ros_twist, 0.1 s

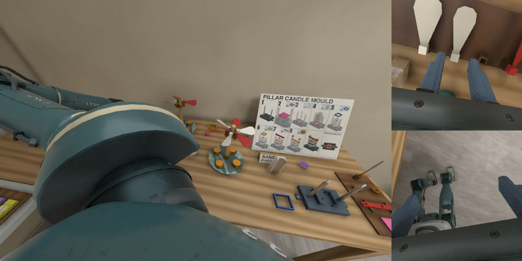R 411 -301 1296, 0 0 -100, 0 -100 0, 110. L 15 640 877, 0 0 -100, -81 59 0, 32. Base. Head 61 41. Camera 71 74 1360, 37 66 -65, 87 -49 0

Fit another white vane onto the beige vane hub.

right_twist: {linear: {x: 0.000, y: 0.000, z: 0.000}, angular: {x: 0.00, y: 0.00, z: 0.00}}
right_gripper: {position: 0.110}
left_twist: {linear: {x: 0.009, y: -0.004, z: -0.089}, angular: {x: 0.00, y: 0.00, z: 0.00}}
left_gripper: {position: 0.022}
cmd_vel: {linear: {x: 0.000, y: 0.000}, angular: {z: 0.00}}
head: {pan: 0.00, tilt: 0.00}
